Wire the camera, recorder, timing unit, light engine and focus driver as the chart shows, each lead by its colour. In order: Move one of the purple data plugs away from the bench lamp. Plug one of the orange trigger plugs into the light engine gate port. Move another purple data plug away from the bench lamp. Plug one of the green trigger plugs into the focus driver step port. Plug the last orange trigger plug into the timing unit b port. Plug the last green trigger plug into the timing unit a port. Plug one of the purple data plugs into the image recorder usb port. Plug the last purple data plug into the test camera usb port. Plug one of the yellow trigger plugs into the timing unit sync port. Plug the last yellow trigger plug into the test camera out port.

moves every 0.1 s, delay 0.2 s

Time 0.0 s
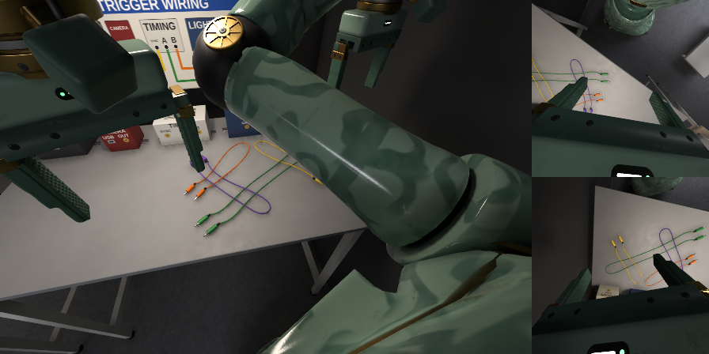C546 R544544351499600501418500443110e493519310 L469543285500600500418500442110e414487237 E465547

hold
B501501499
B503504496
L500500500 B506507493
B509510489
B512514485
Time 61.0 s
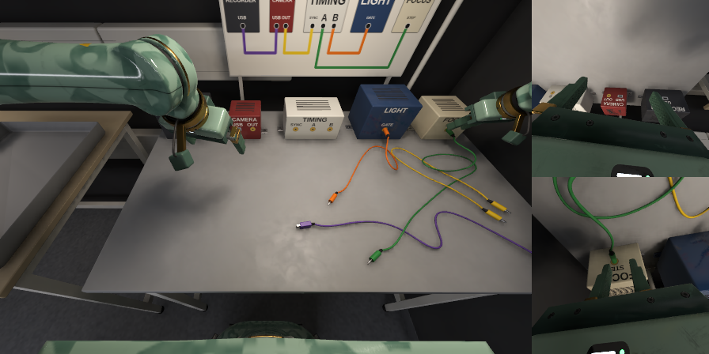C552 R644595373495585552401500489032e619558278 L475579333511591541403500526110e399522292 E500552

R450498476499467501500
R450501476499467501500
R450502476499467501500
R451502475499466501500
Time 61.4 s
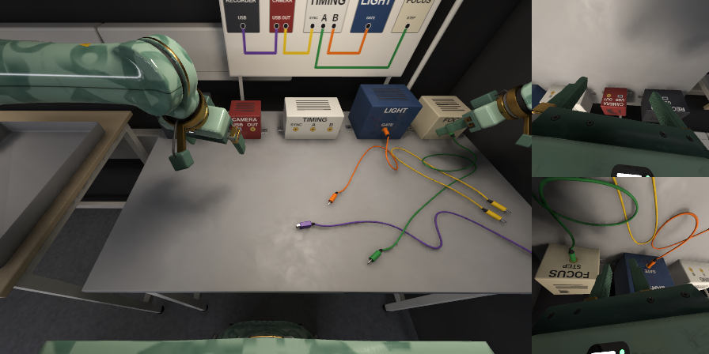C552 R624591362473586544415501447032e624562269 L475579333511591541403500526110e399522292 E500552

R451502475499466501500
R452502475499467501500
R452502475499467501500
R452502475499467501500
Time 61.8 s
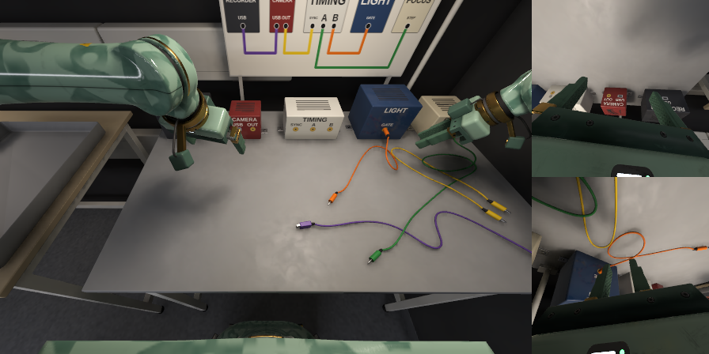C552 R603592352456586526450501413032e624565268 L475579333511591541403500526110e399522292 E500552

R453502475499467501500
R454502475499467501500
R454501475499467501500
R454502475499467501500
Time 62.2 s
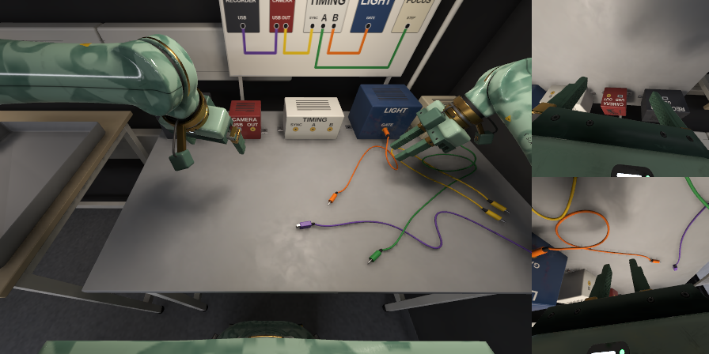C552 R582593341448586502496500400032e621566271 L475579333511591541403500526110e399522292 E500552

R455503475499467501500
R456506475499467501500
R456510476499468500500
R462516479500472500500
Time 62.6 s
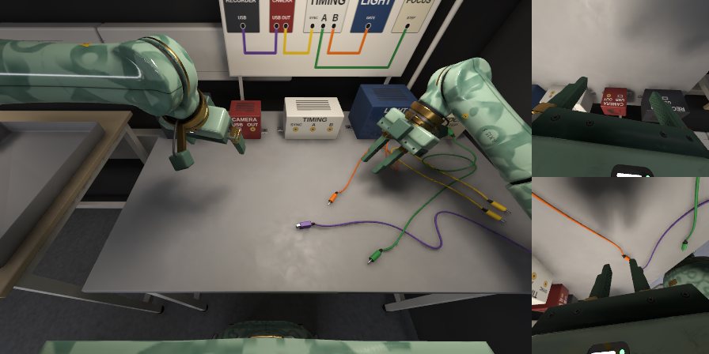C552 R563595330453585477543500410032e615567278 L475579333511591541403500526110e399522292 E500552

R473522485500479500500e482508510
R484524490499488500500e490506505
R494520496500495500500e496505500
R499512499
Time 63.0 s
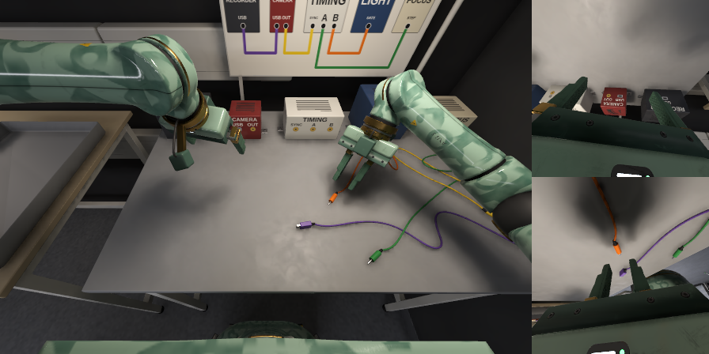C552 R547602321466585459576499435032e606570285 L475579333511591541403500526110e399522292 E500552

R500505500
hold
hold
hold
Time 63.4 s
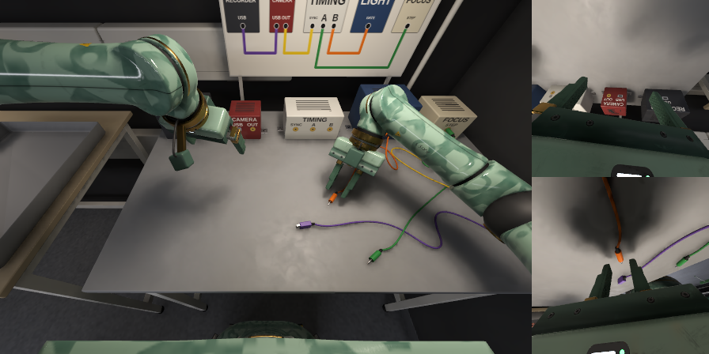C552 R546608320468585458579499438032e605572285 L475579333511591541403500526110e399522292 E500552

R500500499
R500502498500501501500
R500504498
R500504498
R500504498500501500500
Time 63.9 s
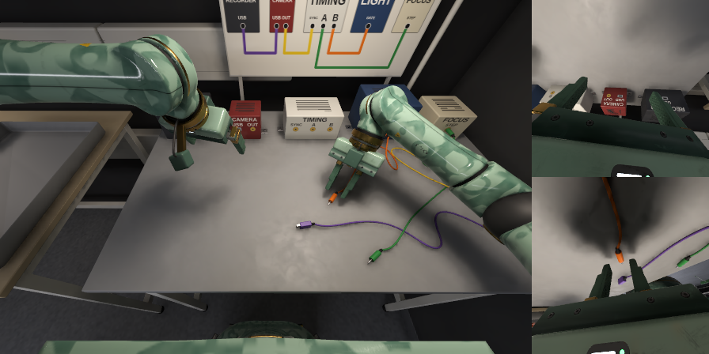C552 R546608320467585458578500438032e605572284 L475579333511591541403500526110e399522292 E500552

R499505498
R500505499
R500504499
R500504499
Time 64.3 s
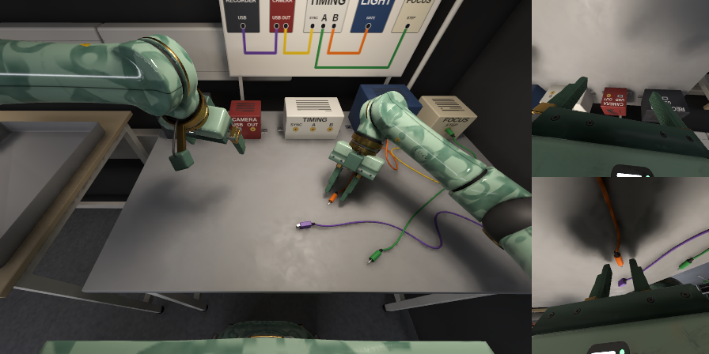C552 R545610319466584458578500437032e605574283 L475579333511591541403500526110e399522292 E500552

R500505499
R500505500
R500505500
R500505500
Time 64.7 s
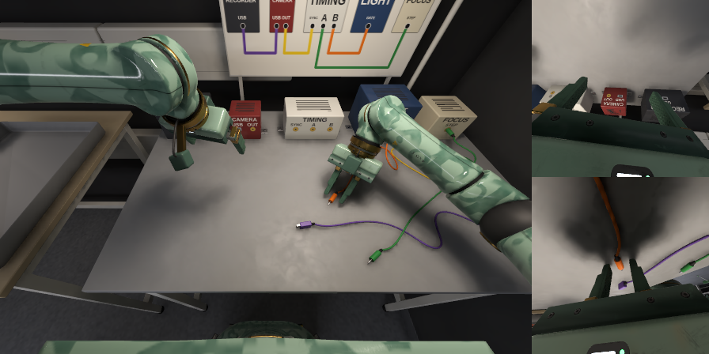C552 R546613319466584458578500437032e604575282 L475579333511591541403500526110e399522292 E500552

R500504499
R500500499
hold
hold
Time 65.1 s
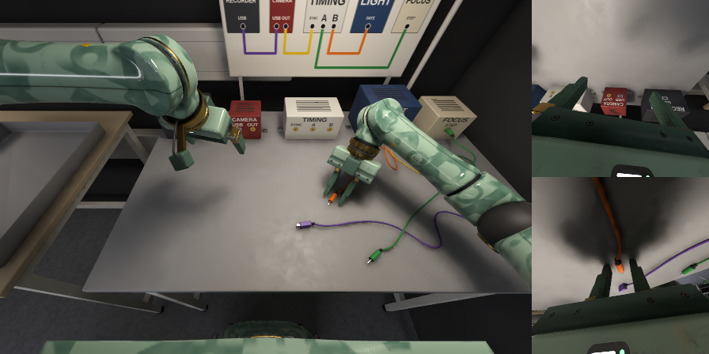C552 R546614320466584458578500437032e604576282 L475579333511591541403500526110e399522292 E500552

hold
hold
hold
R499500500500500500468
hold
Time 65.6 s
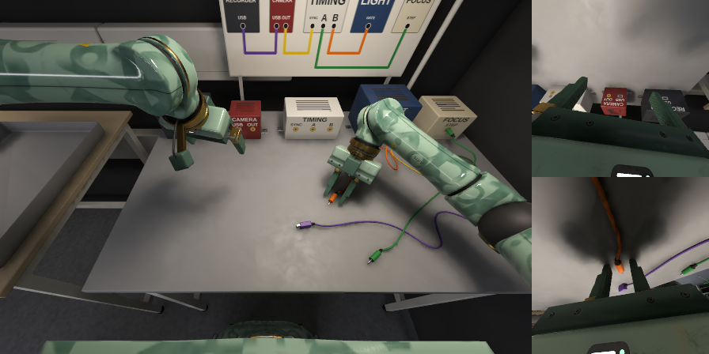C552 R546614319466584459578500437032e604576282 L475579333511591541403500526110e399522292 E500552

R500500499
hold
hold
hold
R500488500
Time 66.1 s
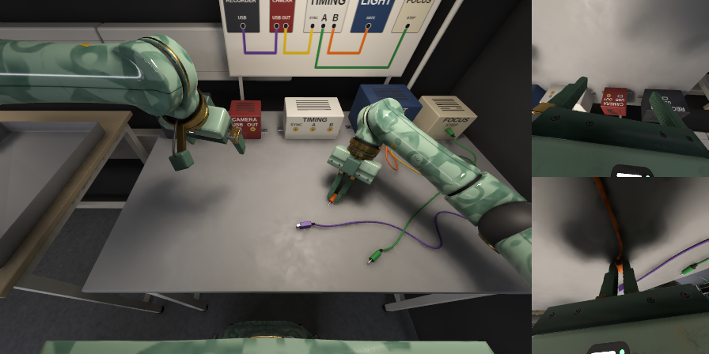C552 R546614319466584458578500437010e604576282 L475579333511591541403500526110e399522292 E500552

R500476501500502500500
R501468505500511500500
R501467510500520500500
R503475515500526500500
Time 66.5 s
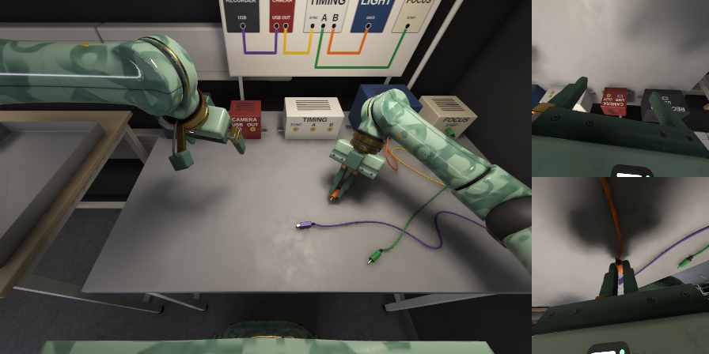C552 R546607320465585460575500434010e606573283 L475579333511591541403500526110e399522292 E500552

R504485518500529501500
R505493519501531501500
R505496519501532500500e509507486
R505498518501532500500
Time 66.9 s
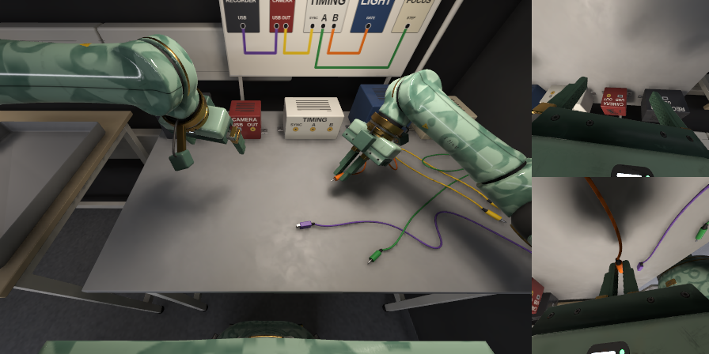C552 R547598327452585476544500410010e611568281 L475579333511591541403500526110e399522292 E500552

R506499519501531500500
R506500519501531501500
R507499519500531501500
R507499519500531500500
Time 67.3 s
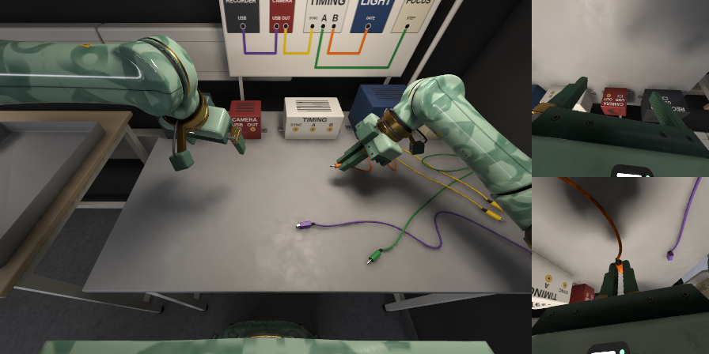C552 R549598335447585501497500400010e615570276 L475579333511591541403500526110e399522292 E500552

R508499519501532500500
R509499518501532500500
R509499518501531500500
R509499518501531500500
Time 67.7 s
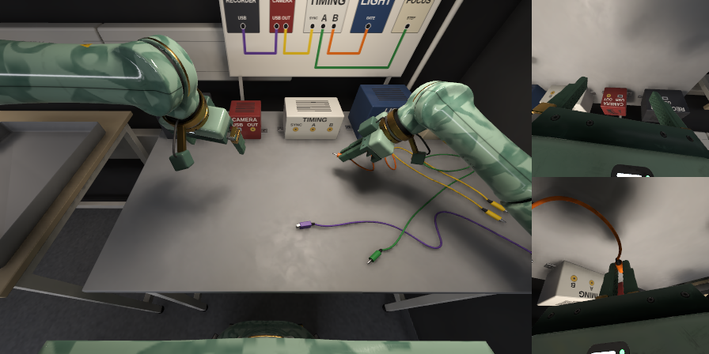C552 R552598344453585526452500412010e618571273 L475579333511591541403500526110e399522292 E500552

R509499518501532500500e494504505
R509499518500532500500
R510500518500532500500
R511500520501532500500
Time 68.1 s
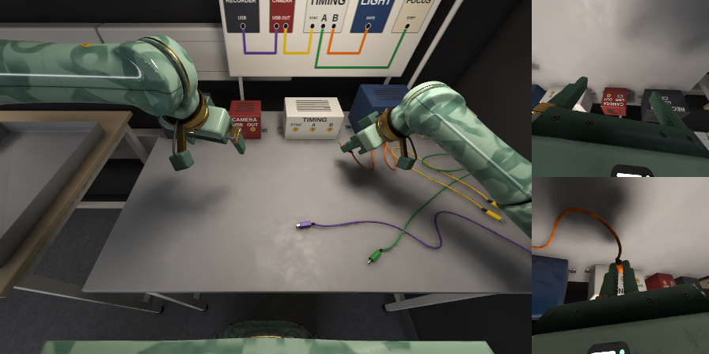C552 R556597352470585544417500444010e617571273 L475579333511591541403500526110e399522292 E500552

R510501522501530500500
R508503523500525500500
R506505523500519500500
R504506520501511500500
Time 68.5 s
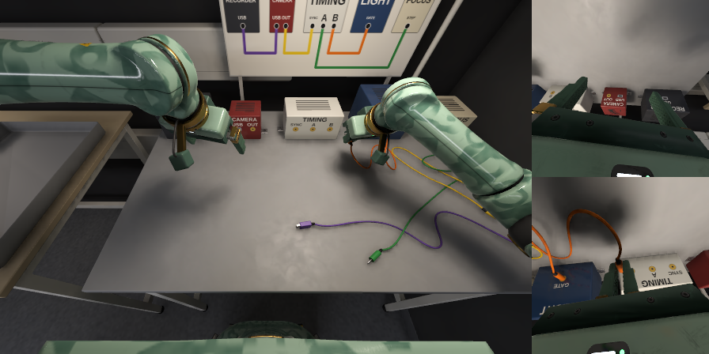C552 R561598361492585553401500486010e611572279 L475579333511591541403500526110e399522292 E500552

R501505515
R500503508
R500501502500500500500
hold
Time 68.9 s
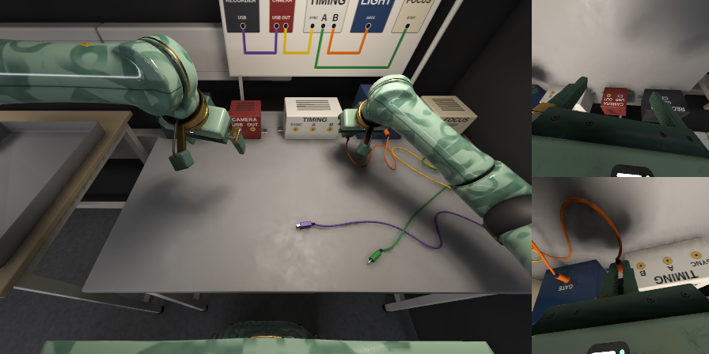C552 R562600369500584554400500500010e605572284 L475579333511591541403500526110e399522292 E500552

hold
R498500499
R496500499
R495501500
R495501500
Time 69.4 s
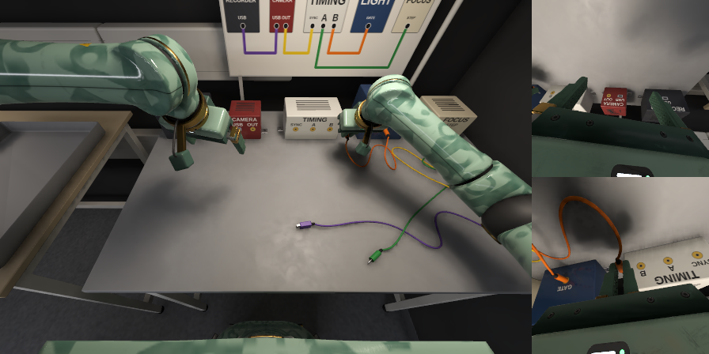C552 R562601370500584554400500500010e604573284 L475579333511591541403500526110e399522292 E500552

R494501500
R494501500
R495501500
R495501500
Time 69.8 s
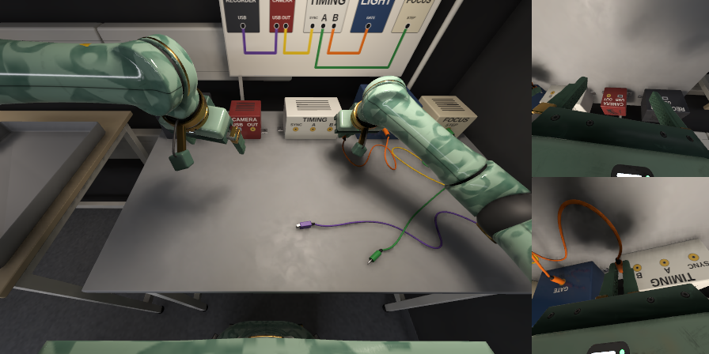C552 R559602370500585553400500500010e603573285 L475579333511591541403500526110e399522292 E500552

R494502499
R494502499
R494501500
R495501500499500499500
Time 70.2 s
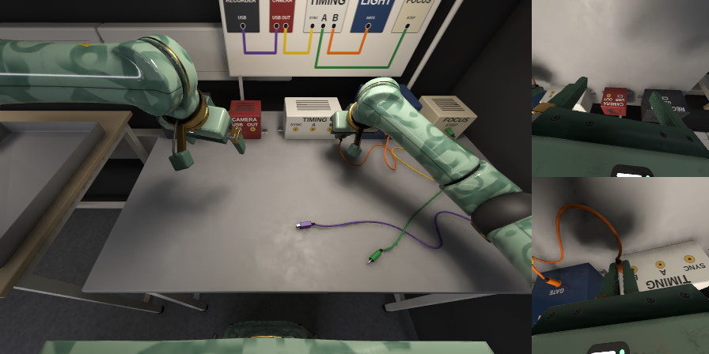C552 R557602370500584553400500500010e601574286 L475579333511591541403500526110e399522292 E500552

R495501500
R495501500500500500500
R495501501
R495502502
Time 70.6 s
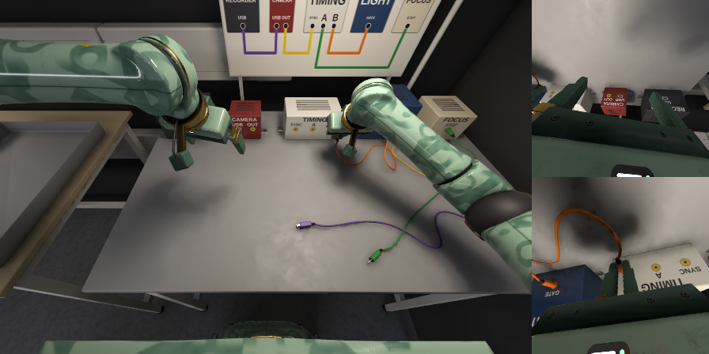C552 R555603370501585553400501500010e599574287 L475579333511591541403500526110e399522292 E500552

R496501503
R497500504
R498500504
R499500505
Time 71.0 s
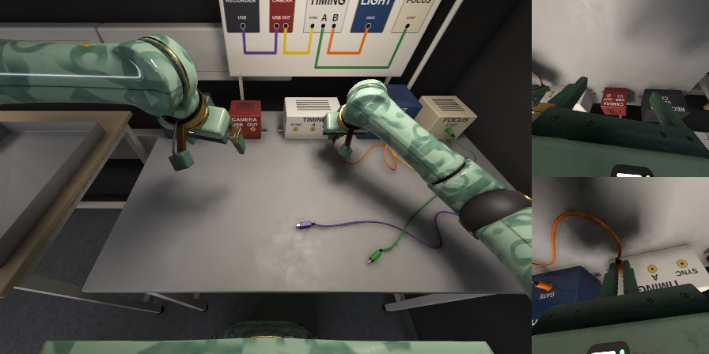C552 R553604371500585553400501500010e598574288 L475579333511591541403500526110e399522292 E500552

R500499505
R501499505
R500499505
R500499506
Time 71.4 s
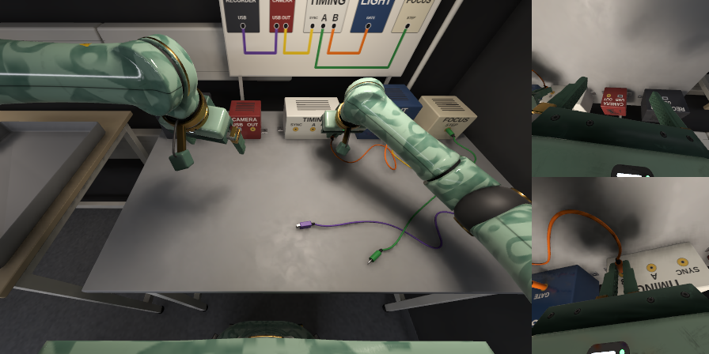C552 R552604373500585553400500500010e596574289 L475579333511591541403500526110e399522292 E500552

R500499507
R500499507
R500499507
R500499509
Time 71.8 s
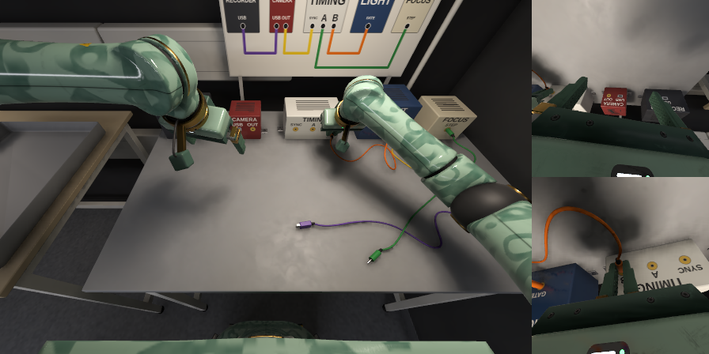C552 R552604375500585552400500500010e594573290 L475579333511591541403500526110e399522292 E500552

R500499510
R500499509
R500500501501500500500
R500499501
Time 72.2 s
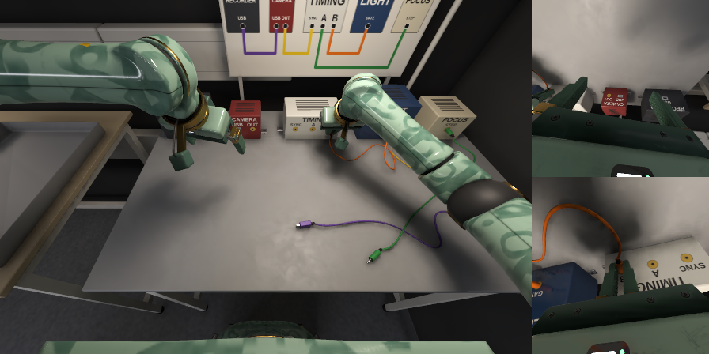C552 R552604377500586552400501500010e593573291 L475578333511591541403500526110e399522292 E500552

hold
hold
hold
hold
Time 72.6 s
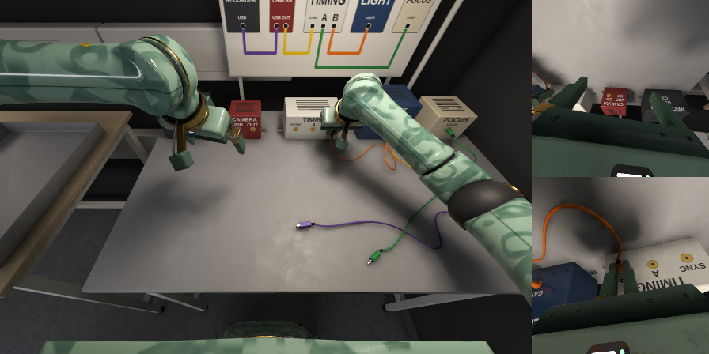C552 R552604377501586552400501500010e593573291 L475579333511591541403500526110e399522292 E500552

R499498500502500500500
R500498499
hold
hold
hold
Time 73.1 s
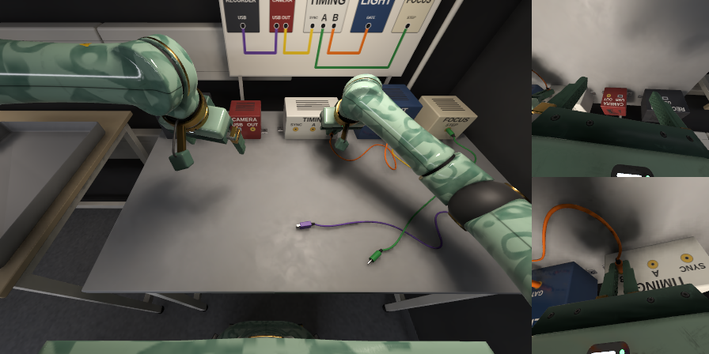C552 R552604376501585553400501500010e594573290 L475579333511591541403500526110e399522292 E500552

R499498499500500500522
hold
hold
R501500499
R501495497
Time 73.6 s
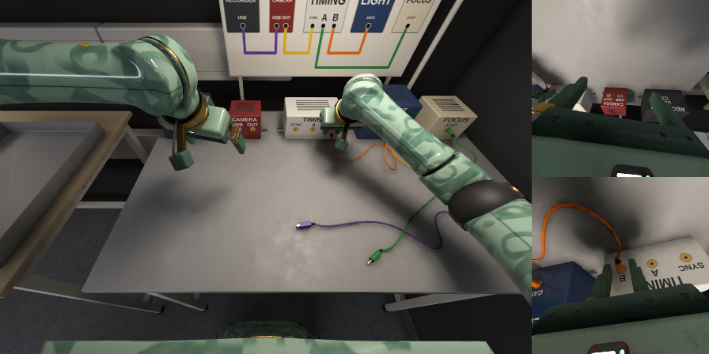C552 R552604377500585553400501500032e594573291 L475579333511591541403500526110e399522292 E500552

R500484493500499500500
R500475483500494500500
R500473470500485500500
R501478461500477500500
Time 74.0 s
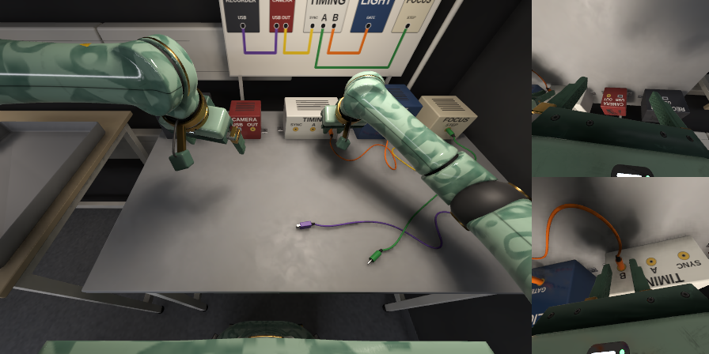C552 R552601375500585553400501499032e595572290 L475579333511591541403500526110e399522292 E500552

R502486456499472500500
R502494454499469500500
R502500454499467500500
R502502455499467500500
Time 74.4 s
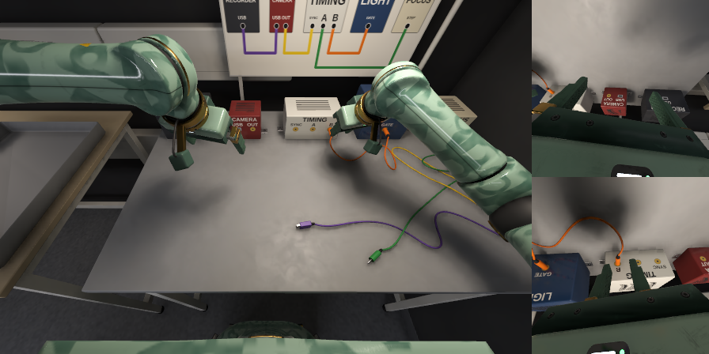C552 R553592360484585551405501469032e608570283 L475579333511591541403500526110e399522292 E500552

R502502455498467500500
R502503454498467500500
R502503454499467501500
R503503453499467501500e516495475
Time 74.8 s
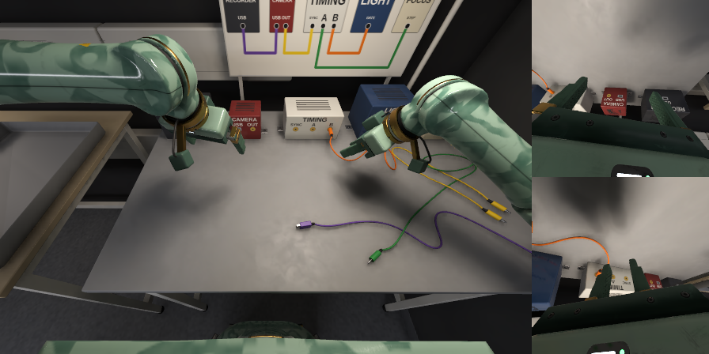C552 R554592341463585538430501429032e621569270 L475579333511591541403500526110e399522292 E500552

R504502453499467500500
R505503453499467500500
R505503453499467500500
R505503453498468500500
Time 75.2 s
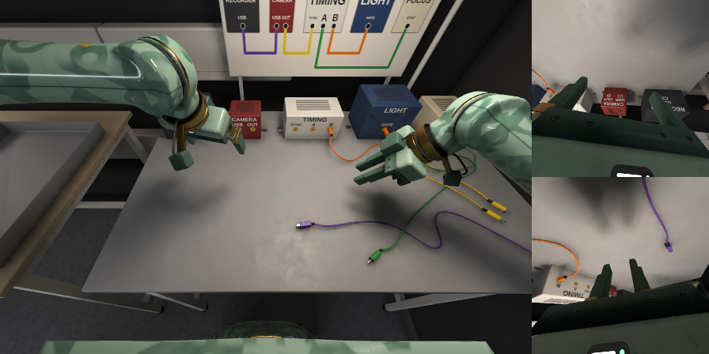C552 R556593321449585516471501404032e629566259 L475579333511591541403500526110e399522292 E500552

R506503453498467499500
R507506453499467500500
R508511453499467500500
R507517459499471500500
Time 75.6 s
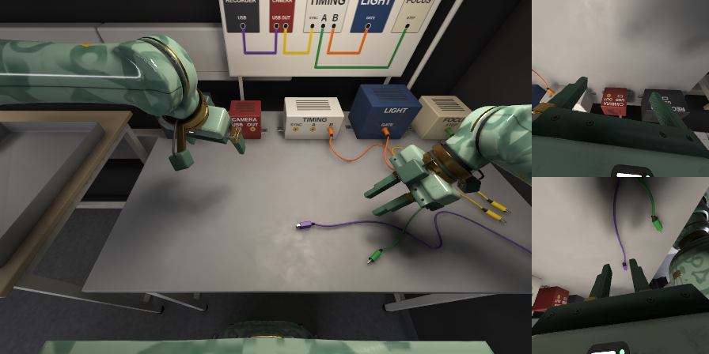C552 R558594301448585491518500402032e633561252 L475579333511591541403500526110e399522292 E500552

R505523470499479500500e499508492
R504525482499487500500
R502521492
R500513497
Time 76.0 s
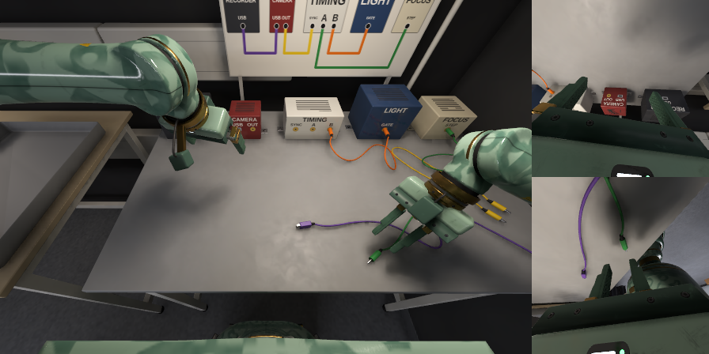C552 R561601284456585471555500417032e635561247 L475579333511591541403500526110e399522292 E500552

R500505499
R500501500500500499500
hold
hold
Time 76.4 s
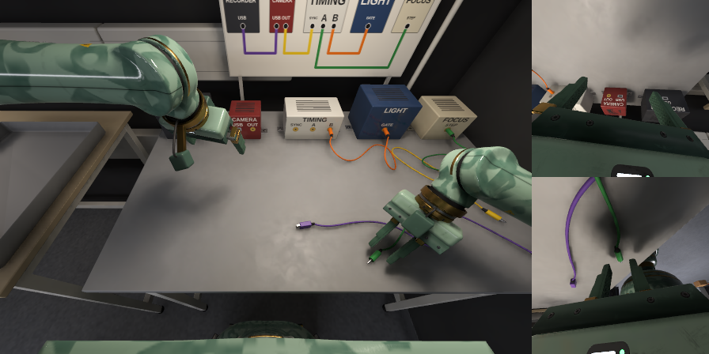C552 R562608282457585468559500420032e634564246 L475579333511591541403500526110e399522292 E500552

R500500499
R500502499
R499504499
R499505499
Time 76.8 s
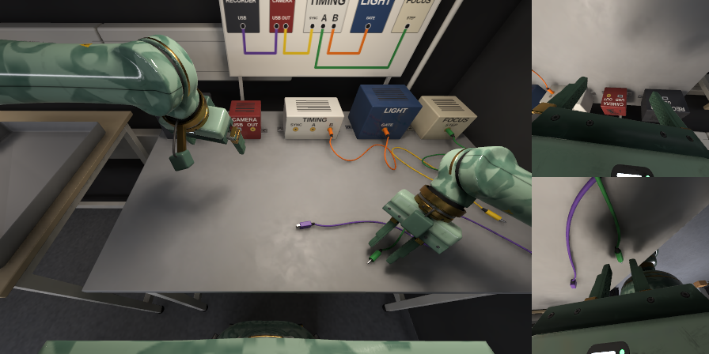C552 R562608282458585468559500420032e634564246 L475579333511591541403500526110e399522292 E500552

R499505499
R499505499
R500505499
R500504499
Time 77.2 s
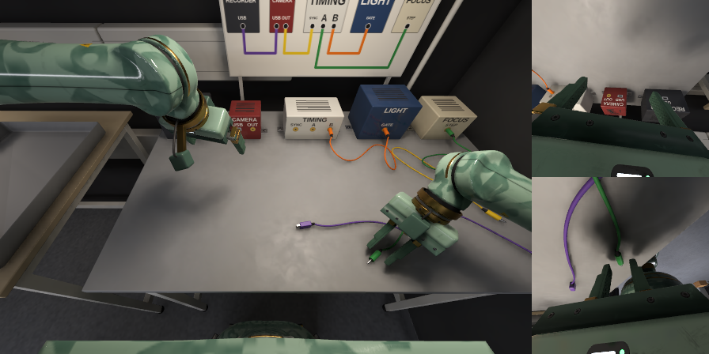C552 R561610282458585468559500420032e633565246 L475579333511591541403500526110e399522292 E500552

R500504499
R500505500
R500505500
R500505500
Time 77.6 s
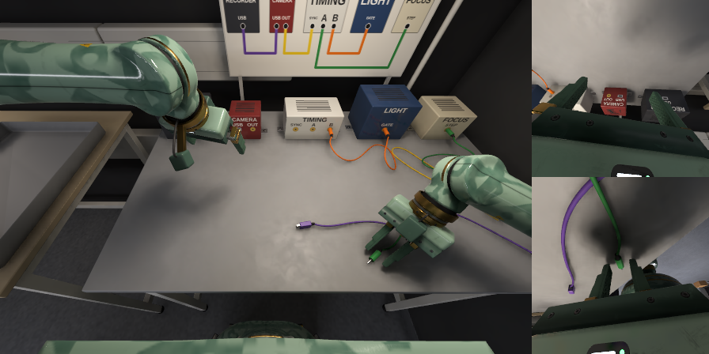C552 R561612282458585468559500420032e633566245 L475579333511591541403500526110e399522292 E500552

R500505499
R500500500
R500500499
hold
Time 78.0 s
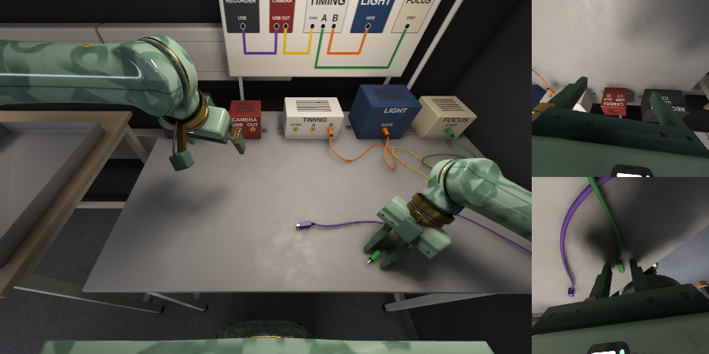C552 R561614282457585468559500419032e633567245 L475579333511591541403500526110e399522292 E500552

hold
hold
hold
R500500499500500500468
hold
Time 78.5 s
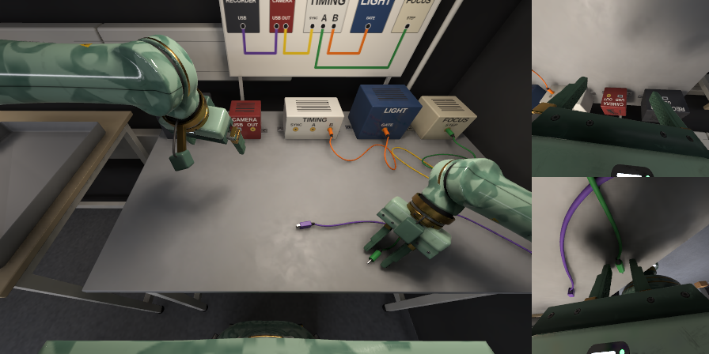C552 R561614282457585469559500419032e633567245 L475579333511591541403500526110e399522292 E500552

hold
hold
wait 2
R499488500
R499475501500502500500
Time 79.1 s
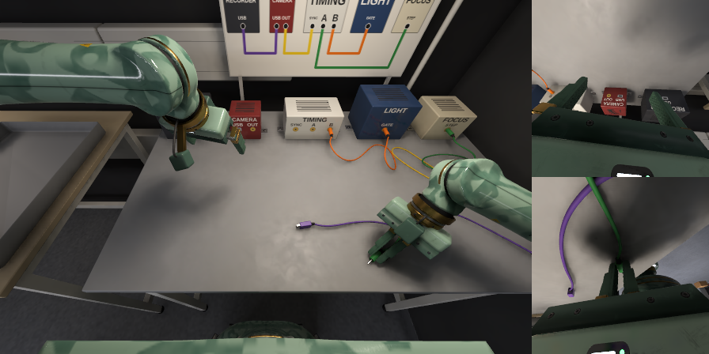C552 R561614282457585468559500419010e633567245 L475579333511591541403500526110e399522292 E500552

R497464509500508500500
R494461519500516501500
R492469530500524501500
R491480538500529501500
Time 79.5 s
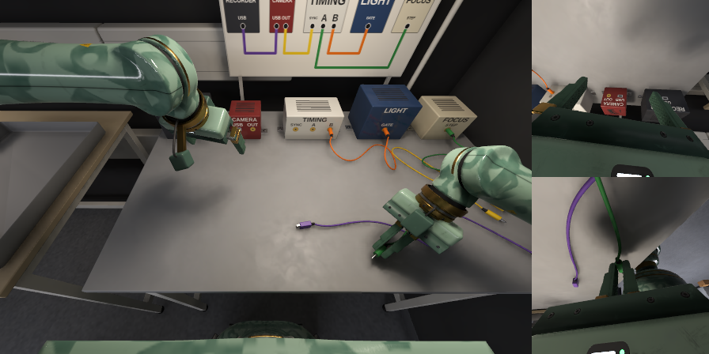C552 R561604284456585471555500416010e634562247 L475579333511591541403500526110e399522292 E500552

R490489541501532501500
R491495541501533500500
R491498541501533500500
R492499542501533501500
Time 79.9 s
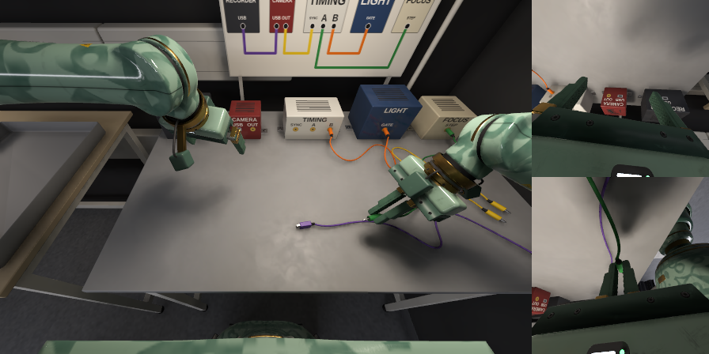C552 R557595298448585490518499402010e633561251 L475579333511591541403500526110e399522292 E500552

R493499542502533501500e489514514
R493499541502533500500
R494499541501533500500
R494499541501533500500
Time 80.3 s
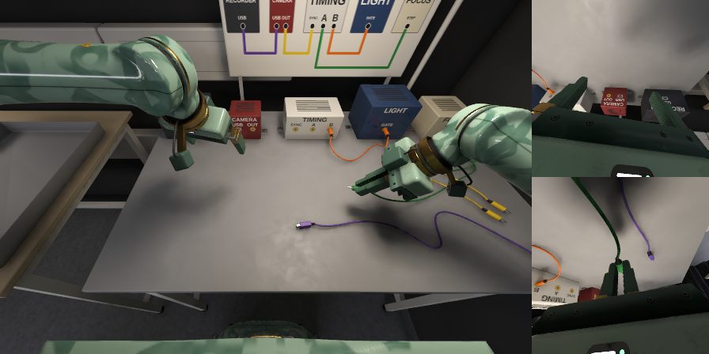C552 R554594316449585515470499405010e630565257 L475579333511591541403500526110e399522292 E500552

R495499541501533500500
R495498540501532500500
R495499540501533500500
R496500540502533500500e469508530
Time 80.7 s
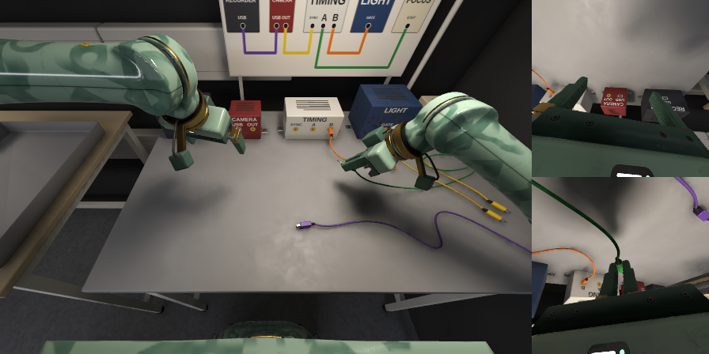C552 R551594334463585537429499430010e622569267 L475578333511591541403500526110e399522292 E500552

R496500541502533500500
R496502543501532500500
R497504541501526499500
R498505535501518499500
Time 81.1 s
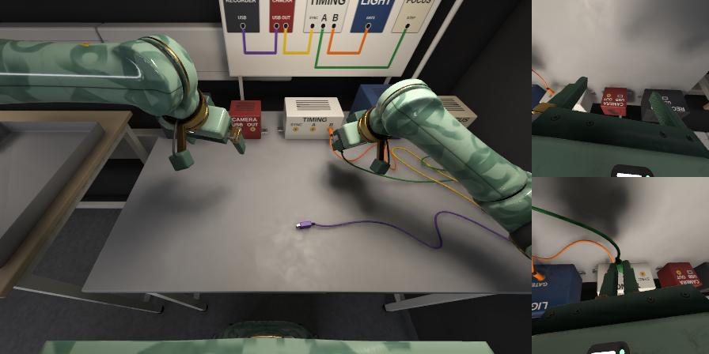C552 R549594352484585550404499471010e610572280 L475579333511591541403500526110e399522292 E500552

R499506526501510500500
R500505517
R500503508
hold
